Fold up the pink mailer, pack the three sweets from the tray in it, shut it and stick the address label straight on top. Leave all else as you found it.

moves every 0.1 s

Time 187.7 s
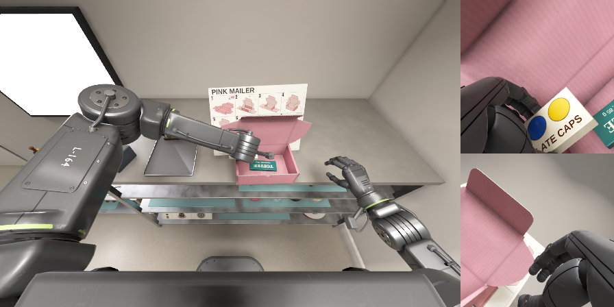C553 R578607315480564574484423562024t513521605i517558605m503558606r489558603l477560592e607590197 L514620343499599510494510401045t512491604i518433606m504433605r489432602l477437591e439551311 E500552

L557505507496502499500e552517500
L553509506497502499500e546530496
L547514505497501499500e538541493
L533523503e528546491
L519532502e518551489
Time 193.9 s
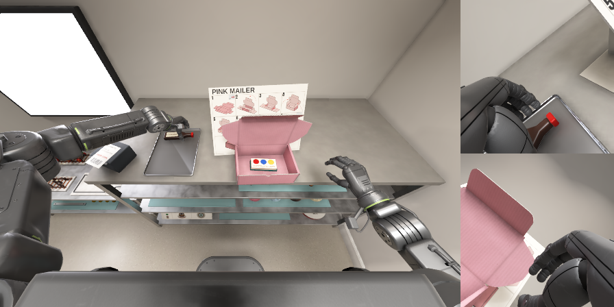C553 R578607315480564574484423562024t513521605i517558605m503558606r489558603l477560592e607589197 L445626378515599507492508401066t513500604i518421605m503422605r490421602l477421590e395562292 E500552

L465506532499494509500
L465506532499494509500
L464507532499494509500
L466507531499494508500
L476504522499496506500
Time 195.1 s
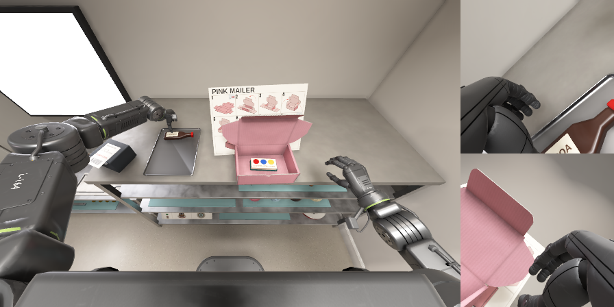C553 R578607315480564574484423562024t513521605i517558605m503558606r489558603l477560592e607589197 L428629394500600505500505400066t513500604i518421605m503422605r490421602l477421590e406564300 E500552

L500500499
hold
L500500499
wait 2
L500510498
L500520497
L500526497
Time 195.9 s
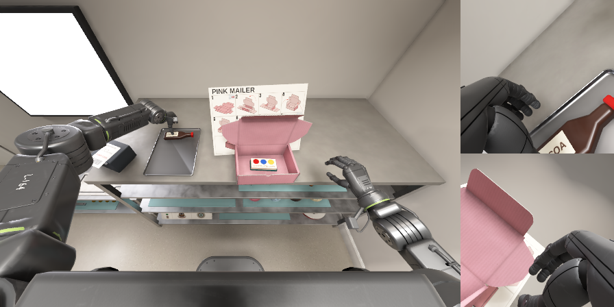C553 R578607315480564574484423562024t513521605i517558605m503558606r489558603l477560592e607589197 L428632394500600505500505400066t513500604i518421605m503422605r490421602l477421590e407566300 E500552

L500526497
L500524498
L500520498
L500518499
L499516499
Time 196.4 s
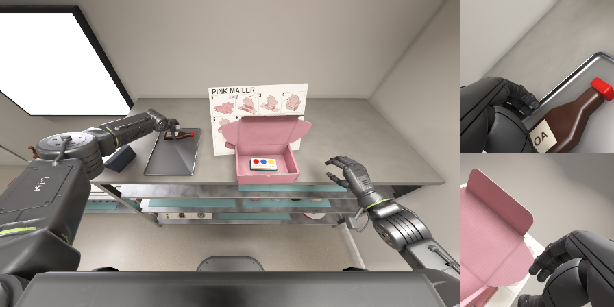C553 R578607315480564574484423562024t513521605i517558605m503558606r489558603l477560592e607589197 L428643393500600505500505400066t513500604i518421605m503422605r490421602l477421590e410571300 E500552

L500511498
hold
hold
L499500499t500497500i500502500m501503500r500503500l500502501
Lt500495500i500504500m501505500r500505500l500504502
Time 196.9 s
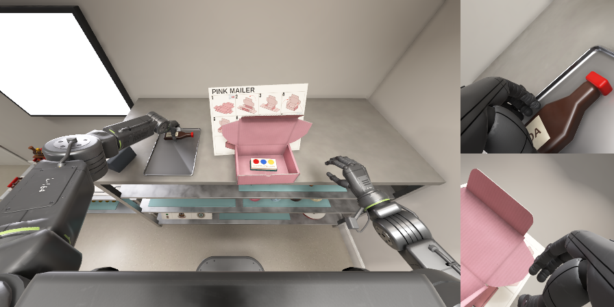C553 R578607315480564574484423562024t513521605i517558605m503558606r489558603l477560592e607589197 L428645393500600505500505400064t513499604i518422605m503423605r490422602l477422590e411573301 E500552

Lt500495500i500505500m500505500r500505500l500504501
Lt500495500i500505500m500505500r500505500l500504501
Lt500495500i500504500m500505500r500505500l500506500
Lt500495500i500505500m500505500r500505500l500506500
Lt500495500i500505500m500505500r500505500l500505500
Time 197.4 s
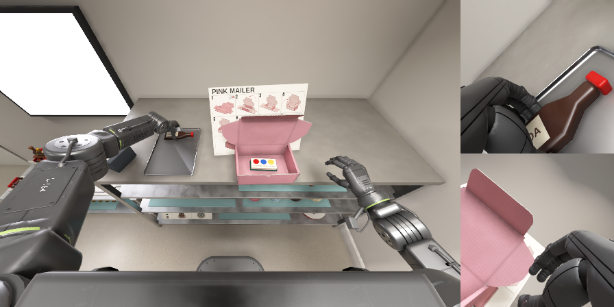C553 R578607315480564574484423562024t513521605i517558605m503558606r489558603l477560592e607589197 L428645393500600505500505400050t513492604i518429605m504430605r490430602l477430592e411573301 E500552

Lt500495500i500505500m500505500r500505500l500505500
Lt499500500i500505500m500505500r500505500l500505500
Lt500499500i500501500m500501500r500505500
Lt500493500i500502500r500503500
Lt501486499i500503500m500501500r499500500
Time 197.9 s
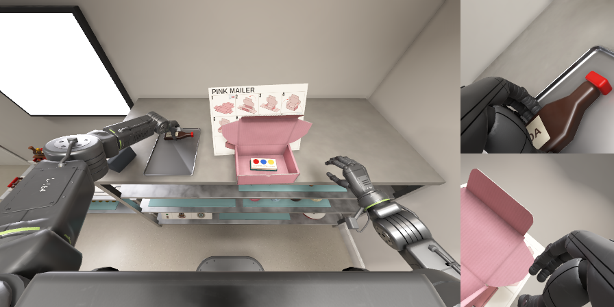C553 R578607315480564574484423562024t513521605i517558605m503558606r489558603l477560592e607589197 L428645393500600505500505400045t513491605i518433606m503433606r490435602l477436592e411573301 E500552

Lt500485498i499504499m500503499
Lt500486498i499506499m500505499r500501500
Li500508499l500501500
Lm500506499
hold
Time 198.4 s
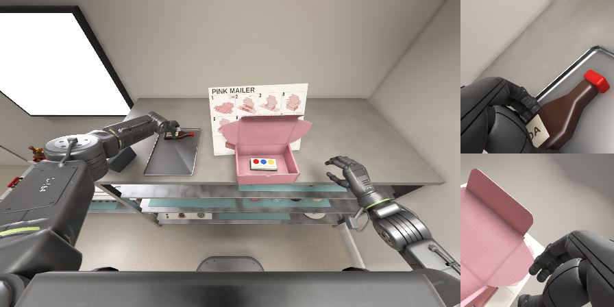C553 R578607315480564574484423562024t513521605i517558605m503558606r489558603l477560592e607589197 L428645393500600505500505400044t513489604i518433605m503434606r489434602l477437592e411573301 E500552

hold
hold
hold
L500498498
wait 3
L500492499e499493501
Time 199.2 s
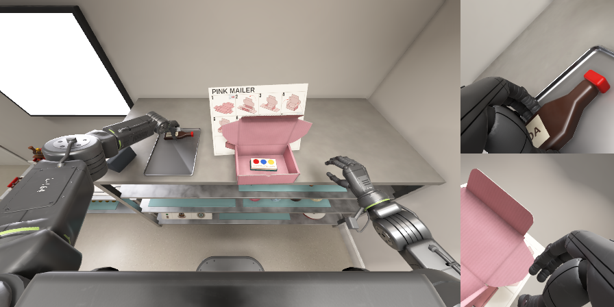C553 R578607315480564574484423562024t513521605i517558605m503558606r489558603l477560592e607589197 L428645393500600505500505400044t513489604i518433605m503434606r489434602l477437592e411573300 E500552

L500484498
L500473494t499487498m500505499
L501464488
L506460476501500500500
L511461463502500500500
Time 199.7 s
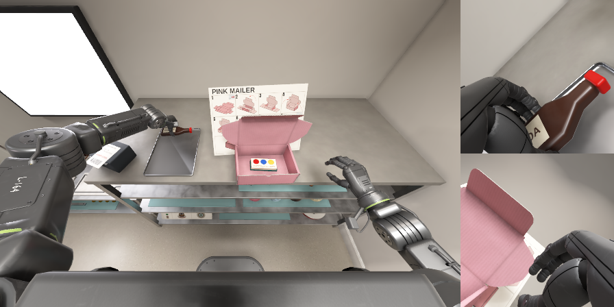C553 R578607315480564574484423562024t513521605i517558605m503558606r489558603l477560592e607589196 L429633389500600506500506400044t513489604i518433605m503434606r489434602l477437592e404566298 E500552

L517466452
L522470445502501500500e465483473
L525473442503501500500e470486474
L528476441503501500500e475489476
L534479444503501500500
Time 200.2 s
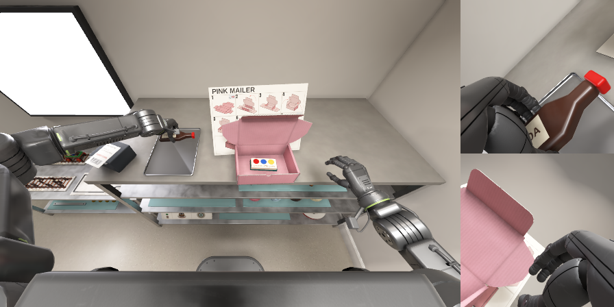C553 R578606315480564574484423562024t513521605i517558605m503558606r489558603l477560592e608589197 L439621367499599510500510401044t513489604i518433605m503434606r489434602l477437592e389559287 E500552

L542483449502502500500
L550488457502502500500
L557492463502501500500
L561495467502501500500e524505524
L562496469502501499500e529506527
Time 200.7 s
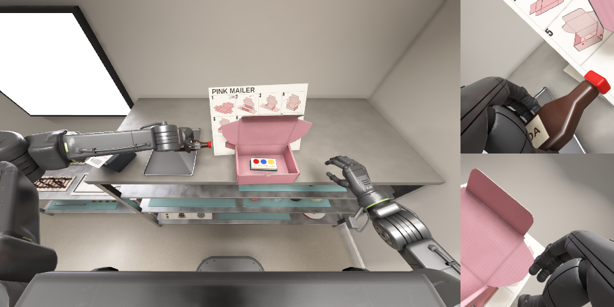C553 R578607316480564574484423562024t513521605i517558605m503558606r489558603l477560592e607589197 L460618350499599514498514401044t513489604i518433605m503434606r489434602l477437592e391560289 E500552

L562495470503501499500e536504530
L562495471e542496533
L562497476501502500500e552484536
L561498483e560473536
L560500492499502500500e562475531
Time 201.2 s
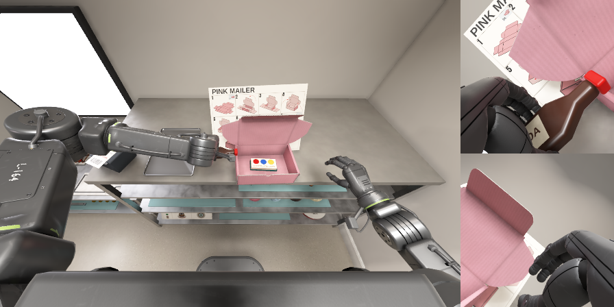C553 R578607315480564574484423562024t513521605i517558605m503558606r489558603l477560592e607589197 L486617341500599516496516401044t513489604i518433605m503434606r489434602l477437592e410557303 E500552

L558501500497501500500e561485525
L557502505496501500500e557496518
L557502507496501500500e556502514
L557503507496502499500e555505510
L557503507496502499500
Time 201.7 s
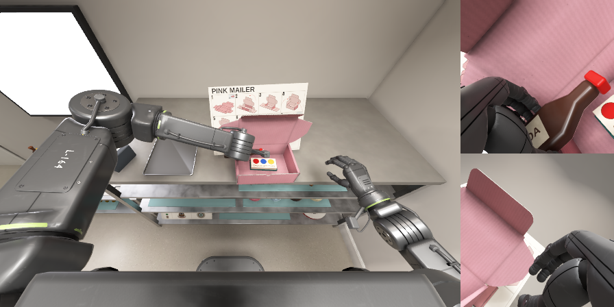C553 R578606315480564574484423562024t513521605i517558605m503558606r489558603l477560592e607589197 L508618343499599511495511401044t513489604i518433605m503434606r489434602l477437592e434553311 E500552

L556504508496502499500
L553507507496501499500
L543515506
L531523504498501499500r501503499e529531494
L517531502e515542492
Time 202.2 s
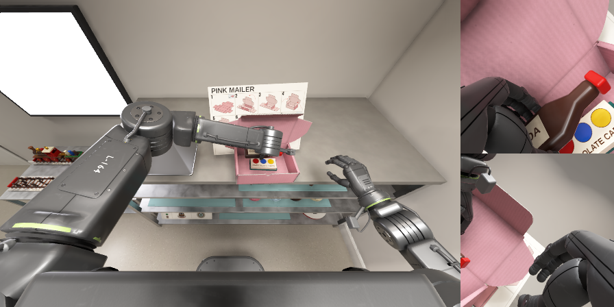C553 R578606315480564574484423562024t513521605i517558605m503558606r489558603l477560592e607589197 L529622346500600505493505400044t513489604i518433605m503434606r489434602l477437592e453560311 E500552

L506535501e506545491
L500532500e501540491
L498525500e501529493
L498519499e500524493
L498516498
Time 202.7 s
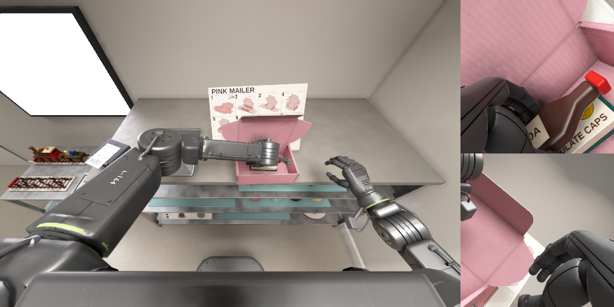C553 R578607315480564574484423562024t513521605i517558605m503558606r489558603l477560592e607589197 L531636346500600505493505400044t513489604i518433605m503434606r490434602l477437592e455575307 E500552

L498510499
hold
hold
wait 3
Lt501487499i499506500r500501500
L498499499
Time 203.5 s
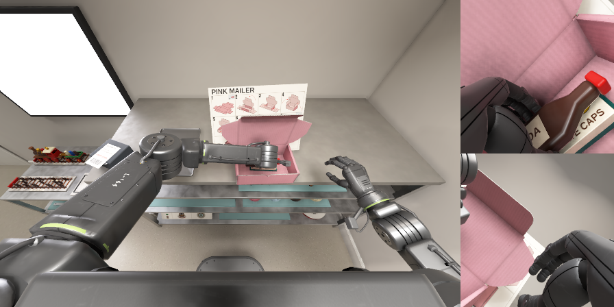C553 R578607315480564574484423562024t513521605i517558605m503558606r489558603l477560592e607589197 L531638346500600505493505400044t513489604i518433605m503434606r490434602l477437592e455578307 E500552

hold
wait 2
Lt500490499i500505499m501503499
Lt500497500i500502500m500501500r500501500
Lt500501500i500499500m500499500r500499500l500499500
Lt500501500i500498500m500499500r500498500l500498500
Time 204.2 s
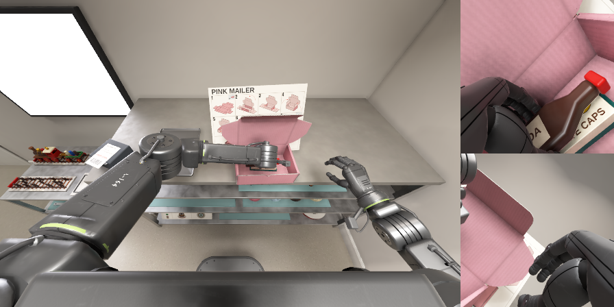C553 R578607315480564574484423562024t513521605i517558605m503558606r489558603l477560592e607589197 L530638346500600505493505400046t513491605i517432606m503433606r490434602l477437592e455578307 E500552

Lt500502500i500498500m500498500r500497500l500497500
Lt500502500i500497500m500497500r500497500l500497500
Lt500505500i500495500m500494500r500494500l500493500
Lt500503500i500497500l500492500
hold
Lt499500500m500499500
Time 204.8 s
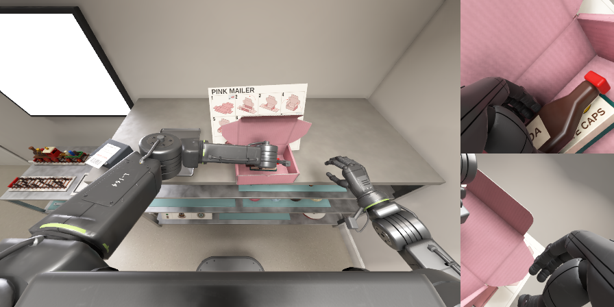C553 R578607315480564574484423562024t513521605i517558605m503558606r489558603l477560592e607589197 L530638346500600505493505400056t513495605i517427606m503426606r490427602l477426592e455578307 E500552

L499497499
L499487499
L498475499
L496462498501501499500e493469510
L489455497502503498500t500498500i500501500m500503500r500503500l500503500e486453513
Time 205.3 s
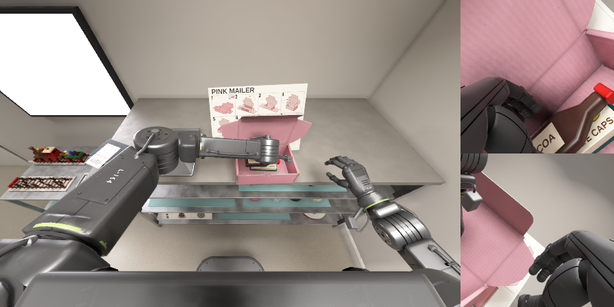C553 R578607315480564574484423562024t513521605i517558605m503558606r489558603l477560592e607589197 L530630346501600506492506400056t513495605i517427606m503426606r490427602l477426592e454574308 E500552

L472463495505507496500t500493500i500507500m500509500r500509500l500509500e464448512
L453478492507512494500t500489500i500510500m500512500r500512500l500512500e441461506
L440492489508515492500t500489500i500510500m500512500r500512500l500510500
L434500487508517490500t500490500m500506500r500505500l500505500
L433503486509518490500t500497500i500506500m500505500r500504500l500502500
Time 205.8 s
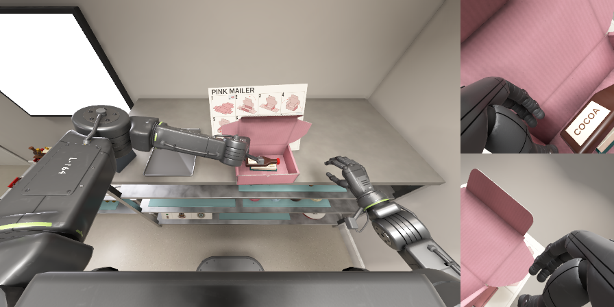C553 R578607315480564574484423562024t513521605i517558605m503558606r489558603l477560592e607589197 L511623344513598516475518405030t513482605i517438606m503440606r490440602l477439592e430561310 E500552

L433503486510517490500t500496500l500501500
L434501485512515491500t501492498i500507499m500504499
L434497484514511492500t500498500i500502500m500500499
L435491483516504494500e432508447
L437486484518498496500m500499500e442506446
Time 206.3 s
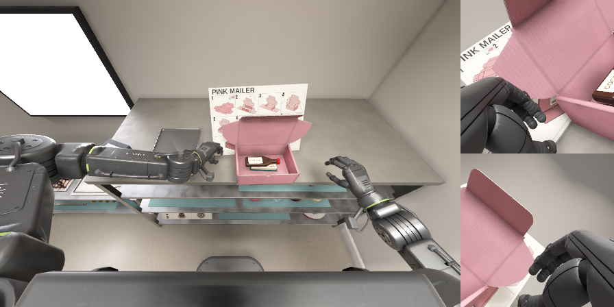C553 R578607315480564574484423562024t513521605i517558605m503558606r489558603l477560592e607589197 L484621338528591531464540415023t513479605i517443606m503442605r490442602l477440592e396565293 E500552

L441483484519493497500e452506447
L443481484520491497500e457506444
L444480485521490497500e463502445
L444480485521490498500
L444480485521490498500
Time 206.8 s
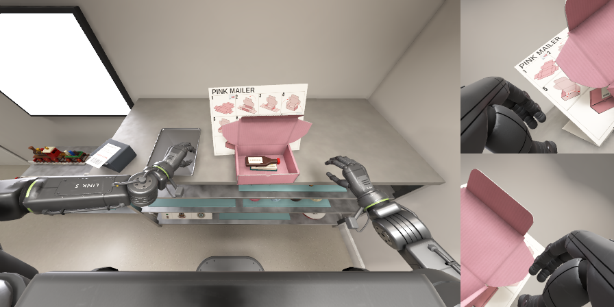C552 R578607316480564574484423562024t513521605i517558605m503558606r489558603l477560592e607589197 L463613334526579556475562425024t513479605i517443606m503442605r490442602l477440592e378566270 E500552

L445480485520490498500
L445480485521490497500
L448481486520490497500
L463487489514493498500
L480493494
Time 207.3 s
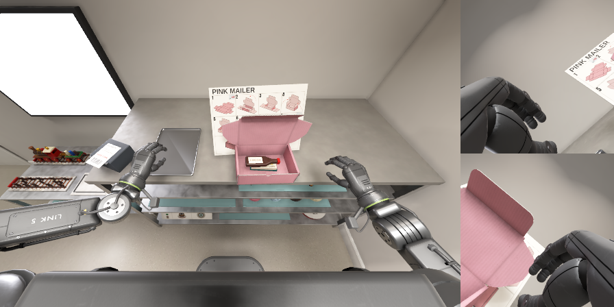C552 R578607316480564574484423562024t513521605i517558605m503558606r489558603l477560592e608589198 L440605329519558579487581443024t513479605i517443606m503442605r490442602l477440592e371563250 E500552

hold
hold
hold
hold
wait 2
L500501500
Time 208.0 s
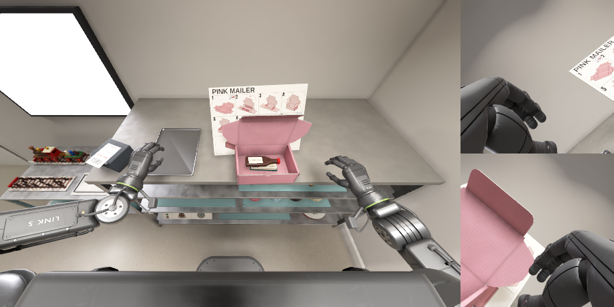C552 R578607316480564574484423562024t513521605i517558605m503558606r489558603l477560592e608589197 L439604329518558580487582444024t513479605i517443606m503442605r490442602l477440592e370562249 E500552

L501501500
hold
hold
hold
B500499500
B500491500
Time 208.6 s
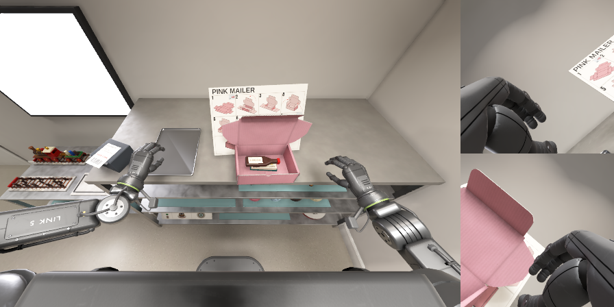C552 R578607316480564574484423562024t513521605i517558605m503558606r489558603l477560592e608589197 L440605329518558580487582444024t513479605i517443606m503442605r490442602l477440592e371563249 E500552

L500499499 B500478500
B500464500
B500453499
B500447499
B501447499
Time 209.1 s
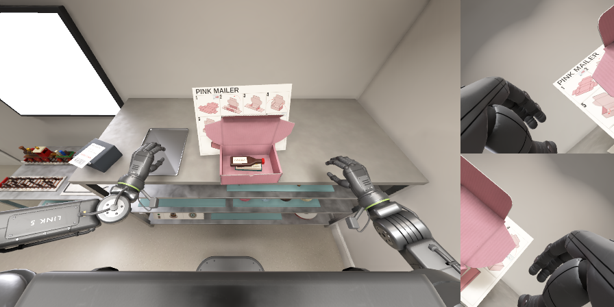C552 R579607316480564574484423562024t513521605i517558605m503558606r489558603l477560592e608589197 L440605329518558580487582444024t513479605i517443606m503442605r490442602l477440592e371563249 E500552

B501453499
B500463500
B500477500
hold
hold
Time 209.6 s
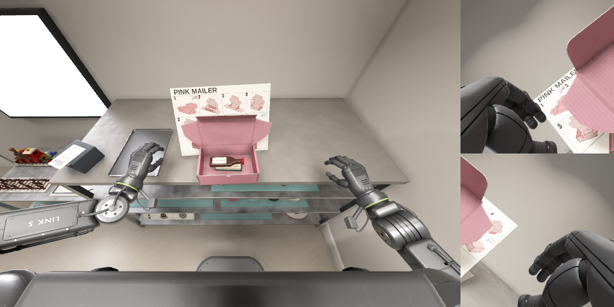C552 R577607316480564574484423562024t513521605i517558605m503558606r489558603l477560592e605589197 L438604329518558580487582444024t513479605i517443606m503442605r490442602l477440592e368562249 E500552

hold
hold
hold
hold
hold
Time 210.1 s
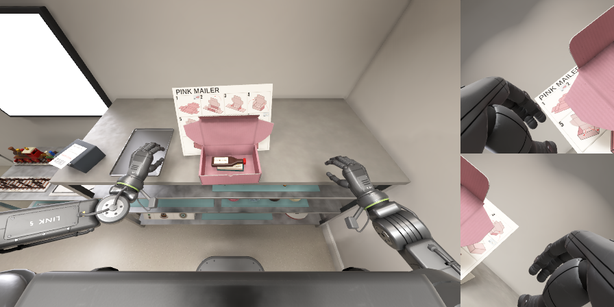C552 R578607316480564574484423562024t513521605i517558605m503558606r489558603l477560592e607589197 L439605329518558580487582444024t513479605i517443606m503442605r490442602l477440592e370563249 E500552

hold
hold
hold
hold
R497501507500496506500 L501500509495499495500
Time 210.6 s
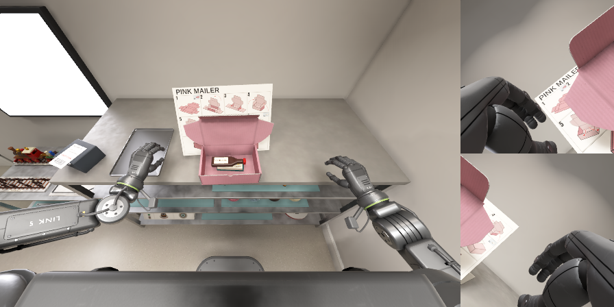C552 R578607316480564574484423562024t513521605i517558605m503558606r489558603l477560592e608589197 L439605329518558580487582444024t513479605i517443606m503442605r490442602l477440592e370563249 E500552

R493502514500492513500 L501501518489498490500
R491504520500489517500 L501501526485498486500
R491504522500489519500 L501501529484498485500
R491504523501489519500 L501501529484498485500
R490504522501488519500 L501500528484497485500
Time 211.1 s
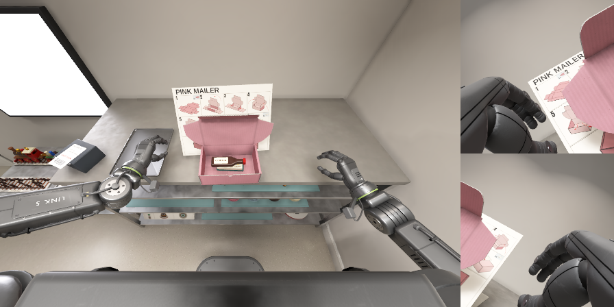C552 R574608323457557570493421560024t513521605i517558605m503558606r489558603l477560592e615587209 L440606338528568568502570429024t513479605i517443606m503442605r490442602l477440592e371562253 E500552

R490504522501488519500 L501500527484497485500
R490504522500488519500 L501500526485498484500
R490504522500488519500 L501500525485500483500
R490503522499488518500 L500499523486502483500
R490503522498488518500 L500498520488504482500
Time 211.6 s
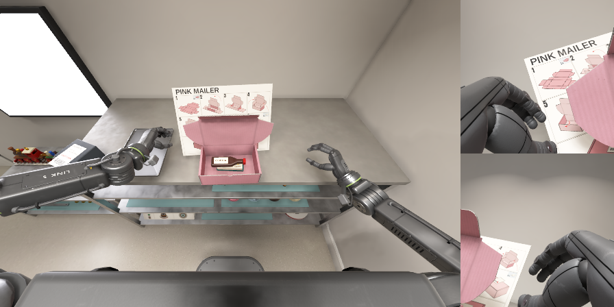C553 R569609333431541560505420559024t513521605i517558605m503558606r489558603l477560592e620586227 L441607349543573552518550415024t513479605i517443606m503442605r490442602l477440592e373562259 E500552

R489502523496489518500 L500497517490506482500
R487500525493489517500 L500497515491507481500
R486498526490489515500 L500497513492508481500
R486496526487489513500 L500497512493509481500
R487494525484489511500 L501497510494509481500
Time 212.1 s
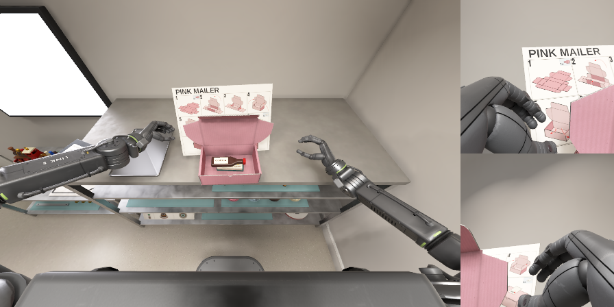C553 R563609343414527544513429569024t513521605i517558605m503558606r489558603l477560592e618590243 L442606355567564537520533408024t513479605i517443606m503442605r490442602l477440592e374563261 E500552

R488493524482490509500 L501497509495510481500
R488492523481490507500 L501497507495510481500
R489491523481491507500 L501497507495510481500
R489491523481491506500 L502497507495510480500
R489491523481491506500 L503497507496510480500
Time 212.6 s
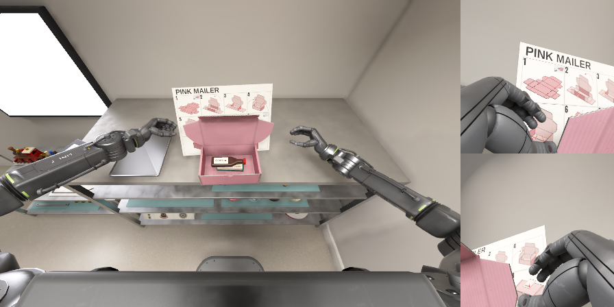C553 R557606353406525523508451587024t513521605i517558605m503558606r489558603l477560592e617585256 L444604359587545521513520403024t513479605i517443606m503442605r490442602l477440592e376572263 E500552

R488491522481491506500 L505497507496511480500
R487491522480491506500 L509497507497511481500
R485491522480491505500 L513497507497510482500e515517518
R481492521482491505500 L519498506497507486500
R477493518484493505500 L524498504498504491500
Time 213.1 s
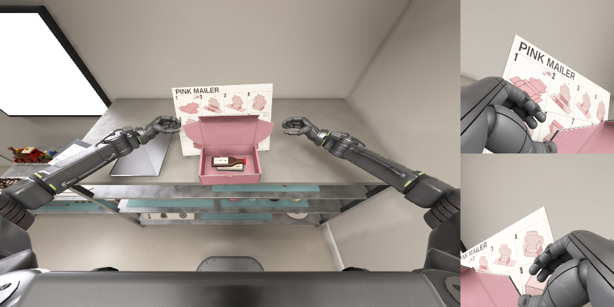C553 R551603361402521503499477597024t513521605i517558605m503558606r489558603l477560592e614579270 L448602361598521505503513401024t513479605i517443606m503442605r490442602l477440592e382580268 E500552

R473495512489495504500 L528498501
R472497505493497502500 L528499500500501498500
R471498501 L520499499
R473498499
R480499498
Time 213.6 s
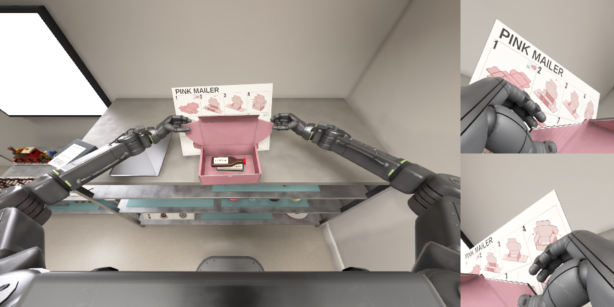C553 R540602365402517496494488599024t513521605i517558605m503558606r489558603l477560592e610578276 L458602362598517503501512401024t513479605i517443606m503442605r490442602l477440592e385583271 E500552

R489499498
hold
hold
hold
Rt500503500i500498500m500497500r500496500l500497500 Lt500496499i500504499m500502500r500503500l500503500
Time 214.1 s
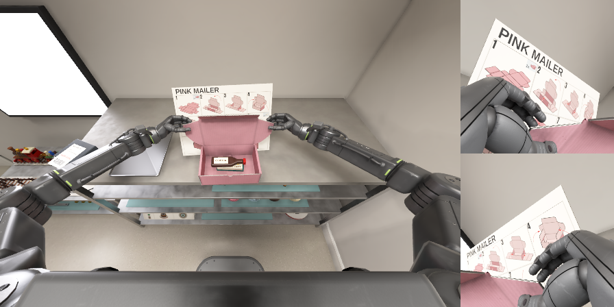C553 R537602364402517497494488599024t513521605i517558605m503558606r489558603l477560592e609579277 L458602362598517503501512401024t513479605i517443606m503442605r490442602l477440592e385583271 E500552

Rt500506500i500496500m500494500r500494500l500495500 Lt500494499i500507499m500505500r500505500l500505500
Ri500496500r500494500l500495500 Lt500494500i500506500l500505500
Rt500505500i500496500m500494500r500494499l500495500 Li500504500m500505500r500505500l500505500
Rt500505500i500496500m500494500r500494499l500495500 Lt500497500i500504500m500505500r500505500l500505500
Rt500505500i500496500m500494500r500494500l500495500 Lt500495500i500505500m500505500r500505500l500505500
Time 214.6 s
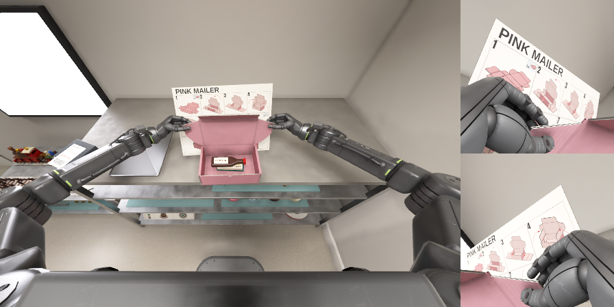C553 R537602364402517496494488599009t513529605i517552605m503549606r489548602l477552592e609579277 L458602362598517503501512401010t513472605i517451605m503450605r490450602l477448592e385583271 E500552

Rt500505500i500495500m500494500r500495500l500494500 Lt500495500i500505500m500505500r500505500l500505500
Rt500505500i500495500m500494500r500495500l500494500 Lt500495500i500505500m500505500r500505500l500505500
Rt500505500i500495500r500496500l500494500 Lt500495500i500505500m500505500r500505500l500505500
Rt500501500i500495500m500498499 Lt500498500i500502500m500501500r500506500l500506500
Ri500495500 Lt501485494i500508496m500502498
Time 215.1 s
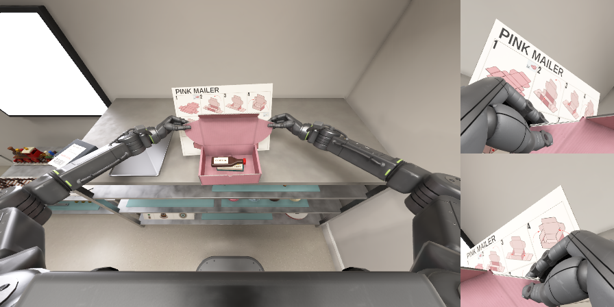C553 R537602364402517497494488599000t513532605i518546606m503544606r489543602l476544592e609579277 L458602362598517503501512401001t513469605i517456606m503456605r490458602l477456592e385583271 E500552

Rt501517493i500493497m501494497r500496500l500496500 Lt504471485i499516492m501505496
Rt504531484i499487493m501491495 Lt506463476i498520488m501508495
Rt506539475i498482489m501488494 Lt505466478i498521488r501506497
R500499499500501500500t505537476r502493496 L500498498500499500500t505466479i498523488m500509496r501507496l500502500
R500499497500507500500t505536477i498481490r502492496 L500498497500493500500t504467479i498523487
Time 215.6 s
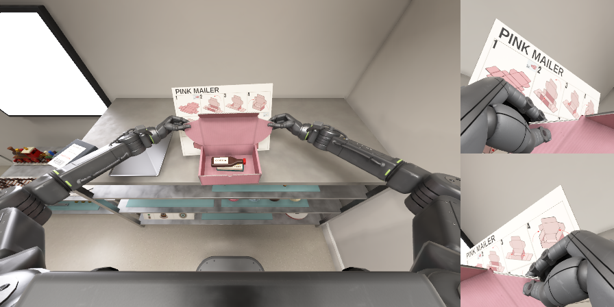C553 R537602364402517497495488599000t514535604i518545605m504543606r489541603l476540592e609579277 L458602362598517504501512401000t514465604i518455606m504456604r489458602l477458592e385583271 E500552

R499499495500513500500m501488493 L500499495500486500500
R499499494500518500500 L501499493500482500500
R499499493500520500500 L501499492500480500500
R498499493500521500500 L501499492500479501500
R498500494500521500500 L501499493500479500500
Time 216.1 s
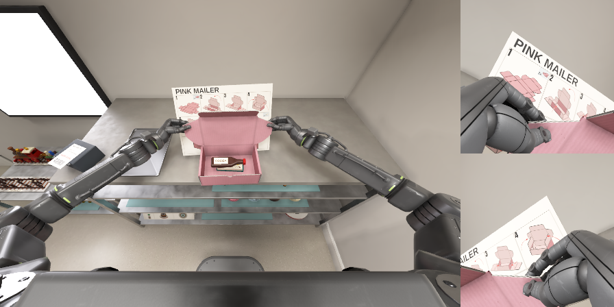C553 R537602364404518523521487597000t514535604i519545605m502542605r488540603l476540592e611586269 L458602361594518530528512405000t513465604i517455605m503457604r489459602l477459592e385590263 E500552

R498500494499521500500 L501499494500479500500
R498500494499521500500t504536477m503489494l501499499 L501499494500479500500
R498500492500522499500 L502499492500478501500
R499500491501522499500 L502499491501478501500t504467479l501502499e527535484
R499500490501522498500 L503500490501478502500
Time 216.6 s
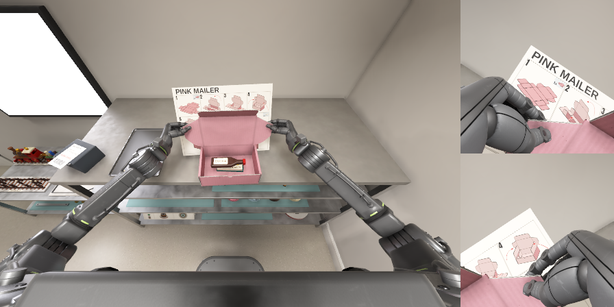C553 R536602362415519550548486587000t514535604i519545605m501542605r488541603l476541592e603604258 L458602359580519556555513417000t513465604i517455605m503457604r489459602l476458592e392605255 E500552

R498500490502522498500 L503499490502478502500
R497500489502522497500e458537481 L504500489501478503500
R497501488501522497500 L505500488501479504500
R495501488501522496500t503535478i498480489r503492495l502497499 L506500488501479505500
R494500487501522496500 L507500488501479505500
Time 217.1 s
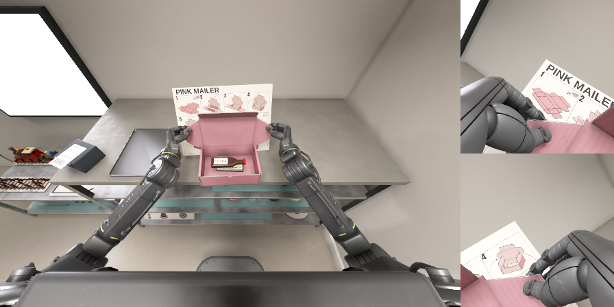C552 R535602359435522573571481568000t514535604i518545605m501543606r489542603l476541592e586619251 L460602356559522578575519437000t514465604i517455605m503457604r489459602l476458592e406617250 E500552

R492500487501522495500i498480489m503488493r503490494 L509500488500478505500t503467480l503504498e542523497
R492500488500521495500 L510500489500479505500
R494500492500515497500 L508500492500485504500
R496500495
Rt502534479m499488493r504488494
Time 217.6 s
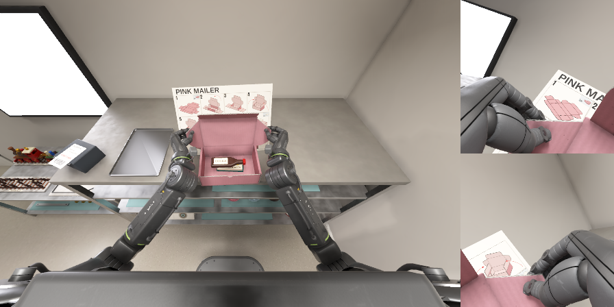C553 R533602355454524585583476551000t514536604i517546605m505543606r488542603l477539591e570627246 L462602353540524589586524455000t514465604i517455606m502457604r489459602l476458592e420624249 E500552

hold
Lt502468480i498524487m502509495r502507497
hold
hold
hold
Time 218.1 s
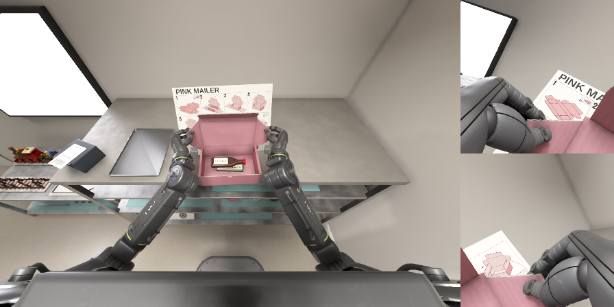C552 R533602355454524586583476551000t514535604i518545605m507543606r487540603l477539591e569627246 L462602353540524589586524455000t514465604i518455606m506457605r490459602l477459592e420624249 E500552

R493499496500501496500t500532481i499482490m497490494r505489493l501500500 L508498496499499504500t500471483i498521489m498508495r501506497
R486498493500501492500t498526487i499485493m497491495 L515498493500498507500t498477488i498517491m497506496r501505497l503502499
R481499491501501490500t497521490i499487494m497492496l501501500e491502500 L520498491500498509500t497481491i498515493m498505497
R480500490502501491500t497517493i501489496m499494497e490502499 L521499491501498509500t496485494i499515494r500503498l499499500
R481502490502501493500t497515494i502490496r504492496l500501500 L521500491502498509500t495487495i496515494m500503499r499500500
